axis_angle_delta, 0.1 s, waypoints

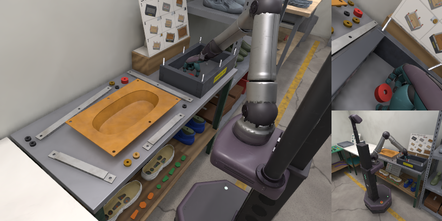R 498 -290 856, 0 0 -100, 100 0 0, 33, tips 15 14 124, 15 80 125, 6 43 70, -10 40 61, -21 39 55. Base. Camera -4 711 1509, 42 -64 -64, -81 -59 7

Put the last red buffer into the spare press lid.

position: 0.8 0.6 1.9; gripper: 3.4; thumb: 0.0 0.0 0.0; index: 0.1 0.0 0.0; middle: 0.0 0.0 0.3; ring: 0.0 0.0 0.1; little: 0.0 0.0 0.1
base: 0.0 0.0 0.0
